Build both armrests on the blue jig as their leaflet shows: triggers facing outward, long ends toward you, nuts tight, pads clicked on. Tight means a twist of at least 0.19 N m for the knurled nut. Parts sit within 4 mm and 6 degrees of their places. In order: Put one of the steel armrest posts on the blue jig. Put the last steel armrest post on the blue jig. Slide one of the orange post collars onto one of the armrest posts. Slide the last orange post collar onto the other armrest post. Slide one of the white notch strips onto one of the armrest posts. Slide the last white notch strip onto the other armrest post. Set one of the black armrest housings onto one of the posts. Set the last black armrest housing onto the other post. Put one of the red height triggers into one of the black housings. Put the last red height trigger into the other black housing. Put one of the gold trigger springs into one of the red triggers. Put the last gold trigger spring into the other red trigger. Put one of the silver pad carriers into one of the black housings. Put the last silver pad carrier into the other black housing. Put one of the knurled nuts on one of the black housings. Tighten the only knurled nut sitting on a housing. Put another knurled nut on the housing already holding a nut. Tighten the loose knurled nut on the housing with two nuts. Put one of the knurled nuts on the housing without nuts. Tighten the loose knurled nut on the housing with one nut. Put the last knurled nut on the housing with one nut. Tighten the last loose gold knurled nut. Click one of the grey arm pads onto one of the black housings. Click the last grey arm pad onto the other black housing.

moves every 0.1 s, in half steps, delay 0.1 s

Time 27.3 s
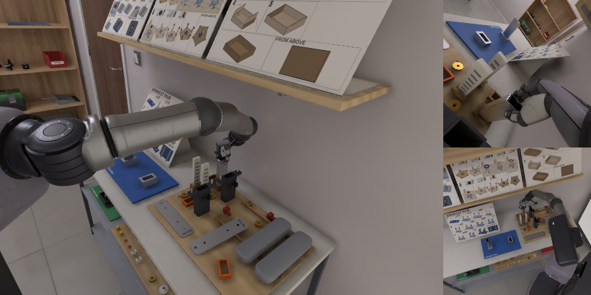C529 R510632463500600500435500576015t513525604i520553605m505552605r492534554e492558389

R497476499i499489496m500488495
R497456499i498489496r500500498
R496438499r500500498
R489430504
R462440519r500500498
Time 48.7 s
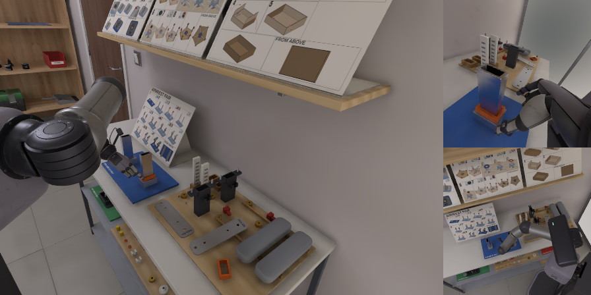C529 R430643451545583534561499421052t512495605i512583605m506536561r492534553e430553421

R595450391499536503500e587416478
R609448384499538503500
R617450381499538503500r500500501
R622454380499536503500
R625458381499534503500
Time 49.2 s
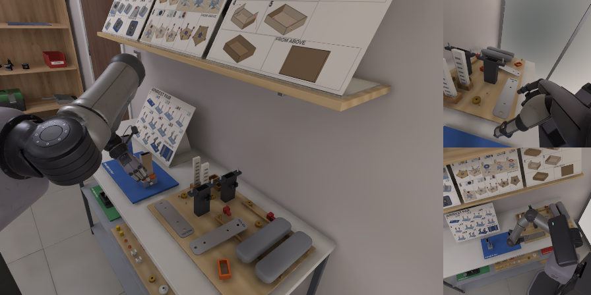C529 R448634431550583524543500410052t512495605i512583605m506536562r492534555e449537414

R627466380499532503500
R629474380498528501500
R628486378498526501500
R628496378498522501500
R626510376499520503500
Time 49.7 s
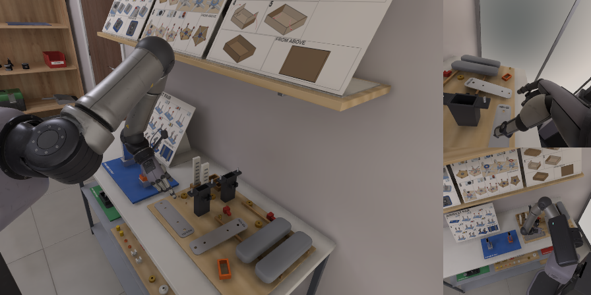C529 R474628408552584514524501403052t512495605i512583605m506536562r492534556e469527399

R621524376498516501500
R617542375498514501500
R610558375
R601574378500506500500
R592588383
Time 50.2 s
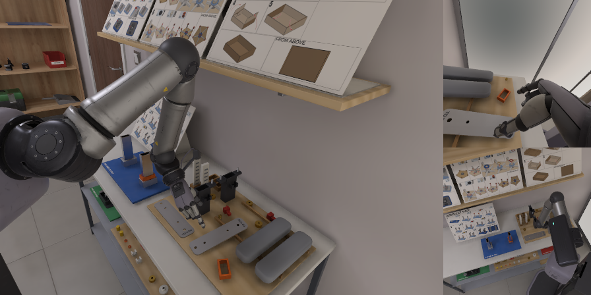C529 R499637381552585508514501401052t512495605i512583605m506536562r492534556e482530388

R574592400
R555588419
R533572447
R516554472
R505532490
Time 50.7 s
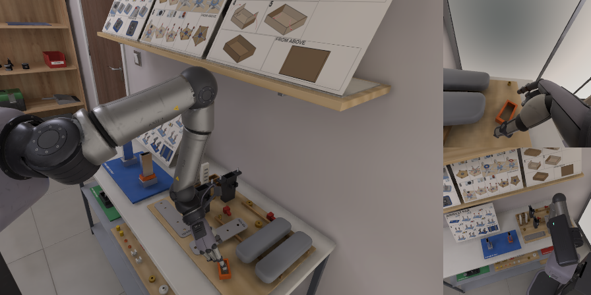C529 R510652367552585508514501401052t512495605i512583605m506536562r492534556e490544386

R501516496
hold
hold
hold
hold
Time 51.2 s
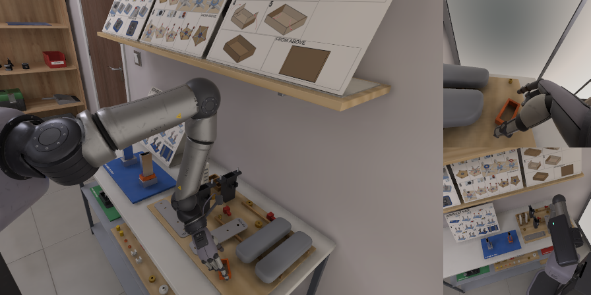C529 R510655366552585508514501401052t512495605i512583605m506536562r492534556e491547386

R498508501t500505500i500495500
R498518501498500501500
R498526501i500496500
R498530501t500504500i500496500
R498524501t500504500i500495500
R498518501t500504500
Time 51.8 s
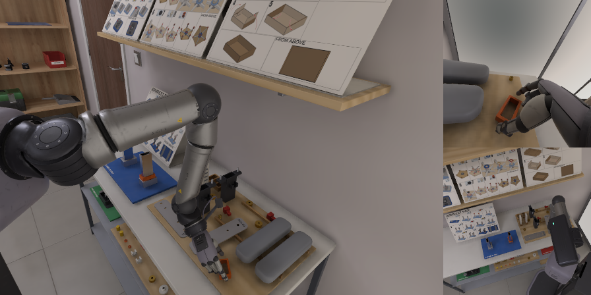C529 R510660366552585507514500401043t512501605i512576605m506536562r492534556e492552387

Rt500504500i500496500
Rt500503500i500496500
Rt500503500i500495500
Rt500503500i500495500
Rt500499500i500499500
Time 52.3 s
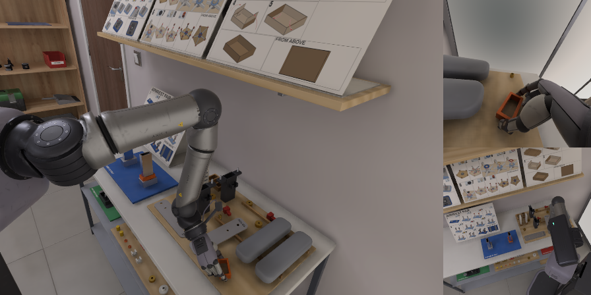C529 R510661366552585507514500401035t512505605i512570605m506536562r492534556e492553387

Rt501504500i501496500r500500499
Rt501509500i501492500m500500498r500500497
Rt500512499i501489499m500500497
hold
Rt500512499i501488498m500500497r500500498
Ri501488499m500500497r500500498
Rr500500498
R498500501m500500497r500500498
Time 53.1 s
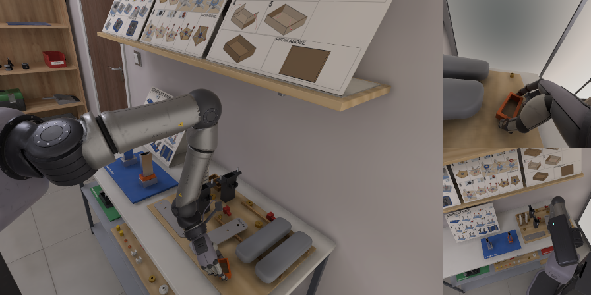C529 R510662366552585507514500401033t512507604i513569605m506536556r492534550e492553387

hold
Rm500500498r500500498
R498498501
Rm500501498r500501498
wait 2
R498484501
R495470504499498498500t501512500r499501499
R480462521499494498500
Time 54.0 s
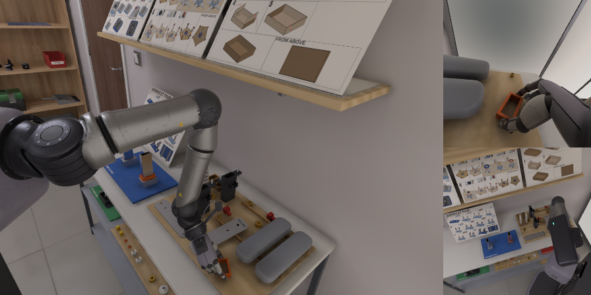C529 R510661366552585507514500401033t512507604i513569605m506537553r492535548e492551387

R459460543499488498500
R433460573500480500500
R414458596500470500500
R400456613500462500500
R394454619500454500500
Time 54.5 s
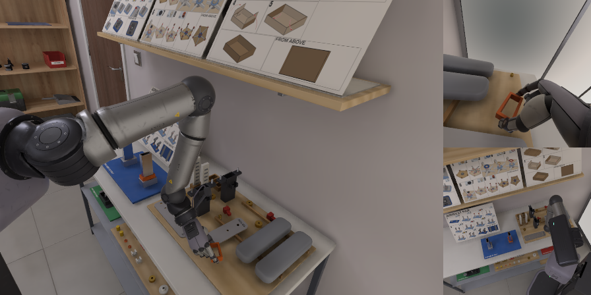C529 R498652381551585515528500404033t513507605i513569605m506537553r491536547e485545395

R391452622500450500500
R391450624500446500500
R393448624500442500500
R395448623500438500500
R399446622500434500500
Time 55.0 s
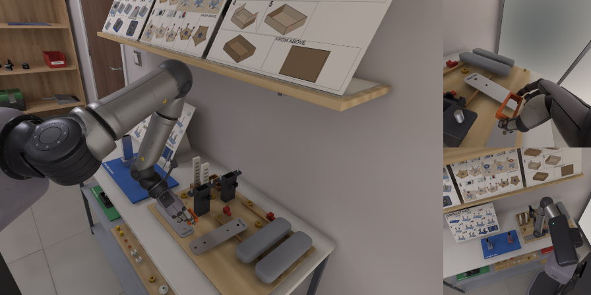C529 R479643404543585530558500418033t513507605i513569605m506537553r491536547e469539406

R402444623500430500500
R403444622500428500500
R403444622500426500500
R405444622500424500500
R406444624500422500500
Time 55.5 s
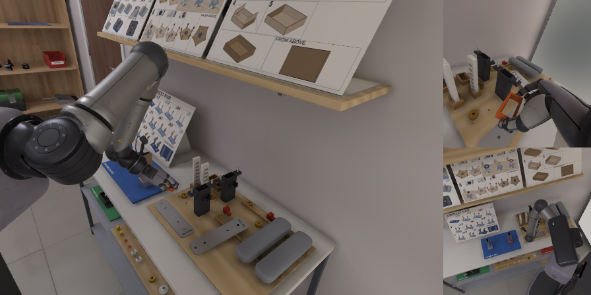C529 R460633429524585546589500454033t513507605i513569605m506537553r491536547e456530408

R407446626502422499500
R407448626502422499500
R405452628500424500500
R403456629500426500500
R400462632500428500500
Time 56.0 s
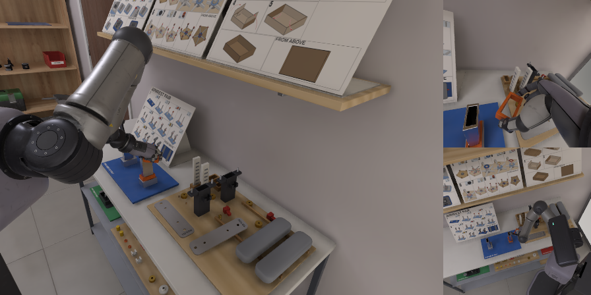C529 R441623454498585552600500505033t513507605i513569605m506537553r491536547e449524407

R398470632501432502500
R395478634501436502500
R395486634501442502500
R392496632503448501500
R394504626502456499500
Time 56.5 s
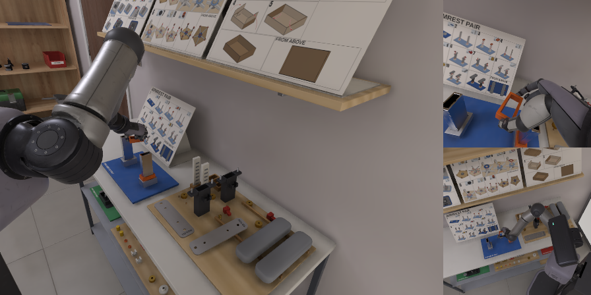C529 R418618484474586545586500550033t513507605i513569605m506537553r491536547e442529411

R407514607502466499500
R424522584501476502500
R454528551501486502500
R477532526
R490526509
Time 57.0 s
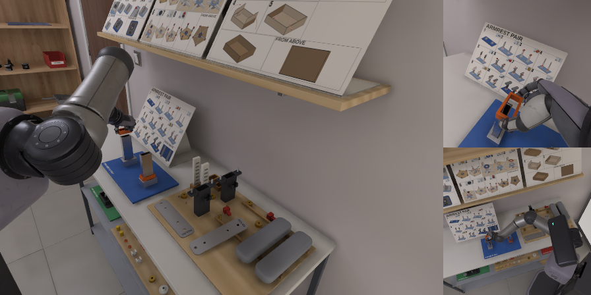C529 R404623499467586540577500564033t513507605i513569605m506537553r491536547e434540417

hold
hold
hold
hold
hold
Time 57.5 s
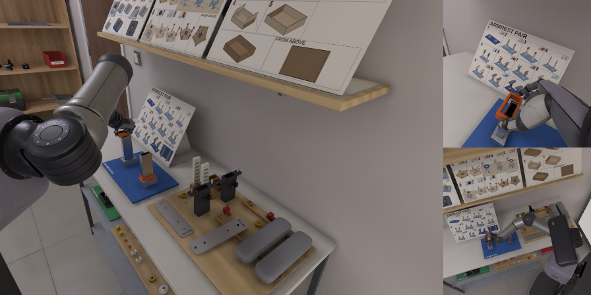C529 R404625500466585540577500564033t513507605i513569605m506537553r491536547e434542418

hold
hold
R501498496
hold
Rt502512499
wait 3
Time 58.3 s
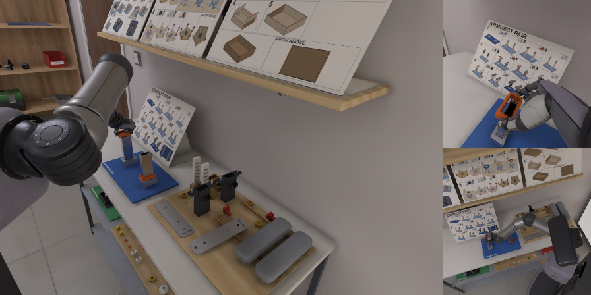C529 R404625499466585540577500564033t514507605i513569605m506537553r491536547e434542418

R504500499501500502500
R506500500501498502500
R508502499
hold
R502504499
R499506498
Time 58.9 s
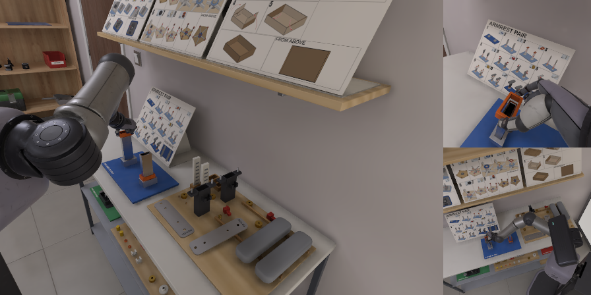C529 R405625500465585540576501565033t514507605i513569605m506537553r491536547e435542418

R497508499
R497510499t499512499
R499512498
R499512498
R499512498
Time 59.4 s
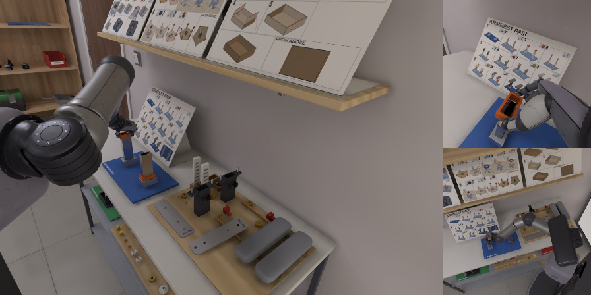C529 R405627500465585540576501565033t513507605i513569605m506537553r491536547e435543419

R499512498
hold
hold
hold
R497500499
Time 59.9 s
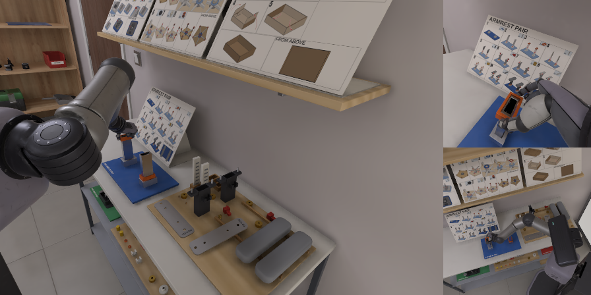C529 R405629500465585540576501565033t513507605i513569605m506537553r491536547e435545419

hold
hold
R499524498
R499550498
R499580498
R499594498
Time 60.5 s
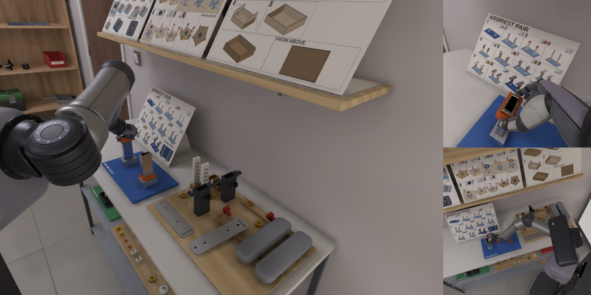C529 R405636500465585540576501565033t513507605i513569605m506537553r491536547e434550420

R497596499499500498500
R497588499
R497570499
R499550496
hold
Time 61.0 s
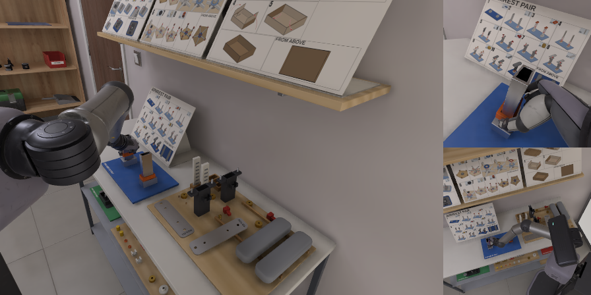C529 R405651500466585539576501565033t512507605i513569605m506537553r491536547e431563422

R499512498
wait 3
R499498498t501509499i500491499
Rt500503500i500497500
R499496498t500499500i500501500
R501492496t500498500i500502500
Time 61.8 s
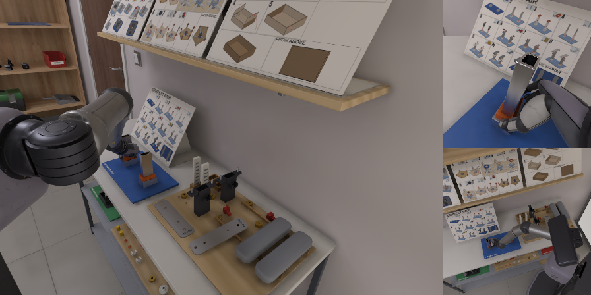C529 R405654500466585539576501565035t513506604i512569605m506537553r491536547e431565422

R507478489t500497500i500503500
R515460480t500496500i500504500
R519448475t500494500i500507500m500499504r500499504
R521446474t500496500i500506500m500500505r501498505
R515460480t500498500m500500505r501498507
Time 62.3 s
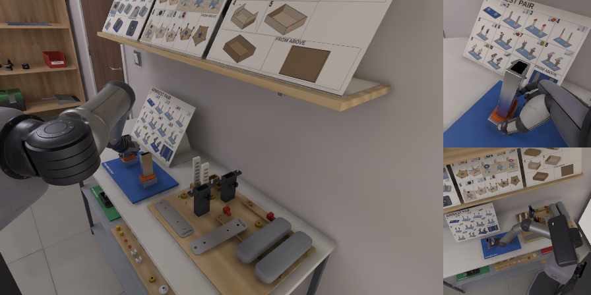C529 R407648497466585539576500565043t512501605i512576605m506537555r491535549e434556421

Rm500500505
Rm500500504r500500503
Rm500500503
Rr500500501
Rr500500501
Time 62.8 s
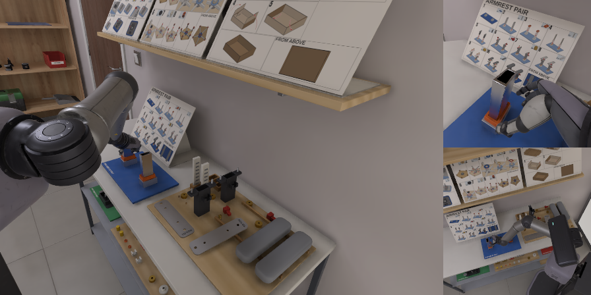C529 R409645495466585539576501565045t512500604i512578605m506537562r492534555e436553421

Rm500500501
Rt500499500i501502500m499500504
Rt500496500i503506500m499503519
Rt500492499i505509499m499522536
Rt500491499i506508499m500544538
Rm501547523
hold
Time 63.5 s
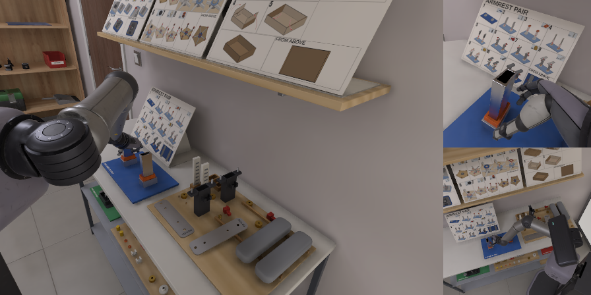C529 R409645495466585539576501565079t512490603i519589604m504574606r492534555e436553421

Rm501516500
hold
hold
R520490489497510499500t500508501i500496501m500496499
R543482477495522497500t500516501i500488501m500488499
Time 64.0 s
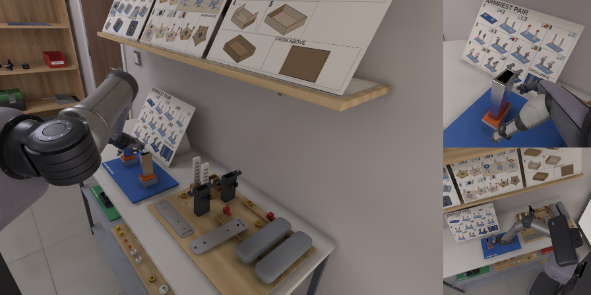C529 R409644495466586539577501564081t512491604i519588605m505589606r492534555e436553421

R575468465492542494500t500515501i500487501m500489500
R600460452487560492500t500512500i501489500m500487500
R617454445482574491500t500513500i501490500m500488500
R626450442479580492500t500507500i500490500m500488500
R629448438477584493500t500507500i500490500m500490500
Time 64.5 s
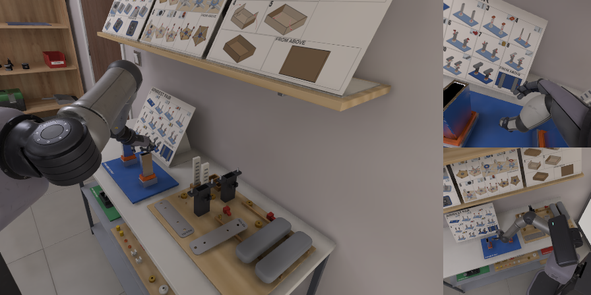C529 R429637487486590541595501530044t512512605i520569606m505569605r492534555e441544418

R631448438475586495500i500495500m500495500
R633448437476588497500t500501500i500499500m500499500
R632446435475588502500t501506499i500497499m500498499r500500499
R634444433476586504500t500501500i500498500m500499500r499500500
R634446428477584508500t500505499i500496499m500497499r500500499
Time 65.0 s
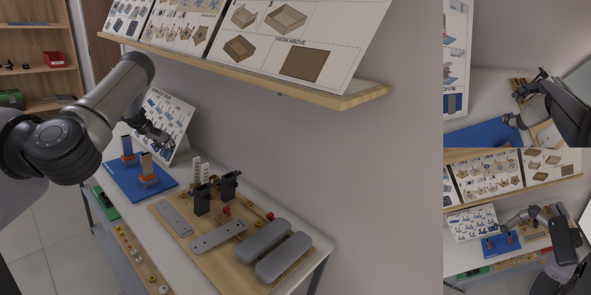C529 R456627474507596528596501472032t513518604i520562605m505563605r492534555e452539414

R634448428480582509500t500498500i500501500m500500501r500500501
R630454428480578511500i500501500
R612464436484566509500
R588478448488554508500
R556498465493534504500
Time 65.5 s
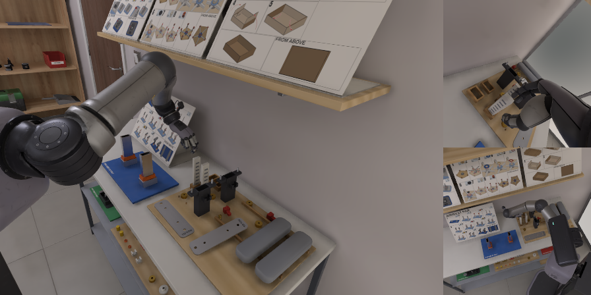C529 R480619461511599512571500430034t513516604i520563605m505563606r492534556e465538408

R529514480
R510518492498508501500
hold
hold
hold
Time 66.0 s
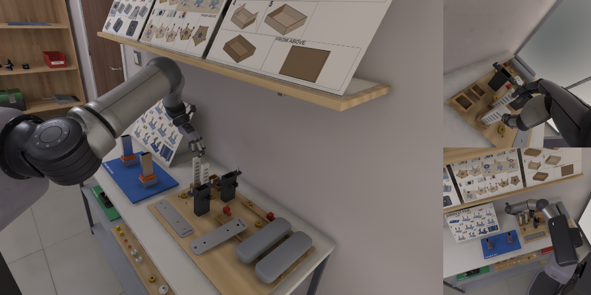C529 R484622459511599509565500424034t513516604i520563605m505563606r492534556e467541408

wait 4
R496498499
hold
hold
hold
R497506499500502500500t500503500i500496500m500495499
R496516499500506500500t500504500i500495500
R496526499t500504500i500495500m500495500
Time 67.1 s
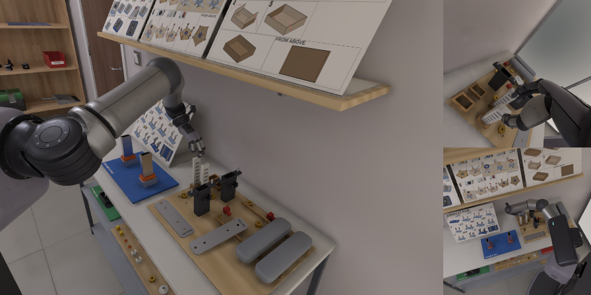C529 R484623459511599509564500423029t513518604i520560605m505560605r492534556e467542409

R496532499t500504500i500495500m500496500
R497528499i500495500m500496500
R497520499t500503500i500495500m500495500
Rt500503500i500495500m500495500
Rt500503500i500495500m500495500
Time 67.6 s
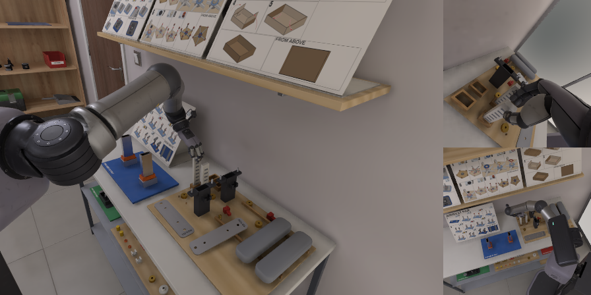C529 R484628459511599508563500422019t513522604i520553605m505554605r492534556e466545410

R497500499t499504500i500495500m500495500
Ri500494500m500495500
Rt500504500i500494500m500495500
Rt500499500i500498500m500495500
Rt501504499i499498499m500499499r500500499
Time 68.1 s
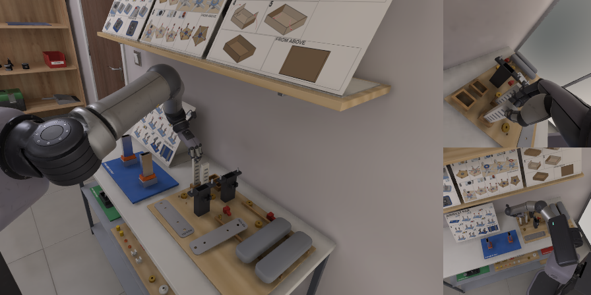C529 R484628459511599509563500422009t512525605i521546606m505547606r492534556e466545410

Rt501511497i498496498m500498498r500500498
Rt501517495i498494497m499496497r500500497
Rt501515495
R497494499i499492497m499493497r500500498
R497476499r500500498
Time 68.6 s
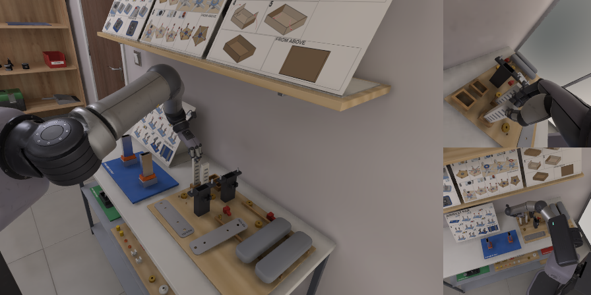C529 R484628459511599509563500422007t512527604i520547605m505547605r492534553e466545410

R497456499r500500498
R497434497
R491422497r500500498
R466416501
R436412504
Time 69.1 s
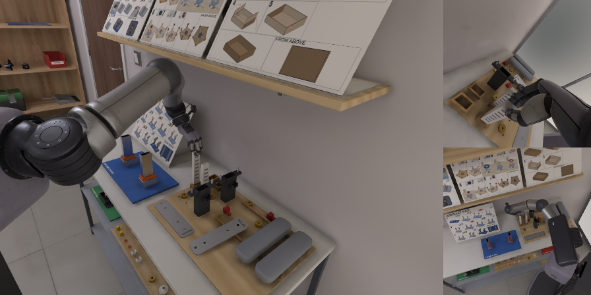C529 R483618459511599509563500422007t512527604i520546605m505547605r492534550e467539407

R403404505r500501498
R376398507
R357398507
R345406509
R343416510r500501499
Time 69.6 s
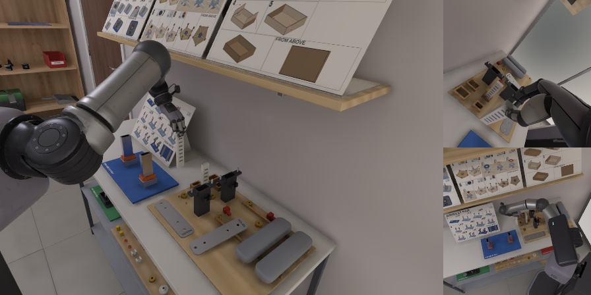C529 R463600461511599509563500422007t512527604i520546605m505547605r492535548e456529408

R348428510
R368448510
R395468507
R434494505
R467512502
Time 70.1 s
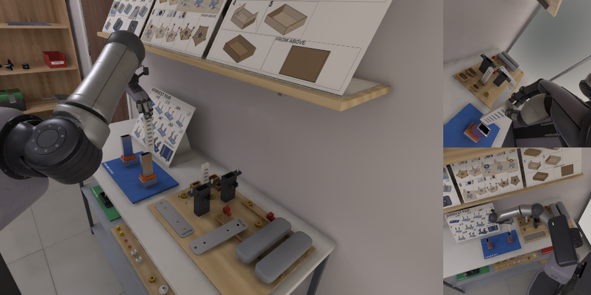C529 R436588463511599509563500422007t512527604i520546605m505547605r492536547e442528411

R487518500
hold
hold
hold
hold
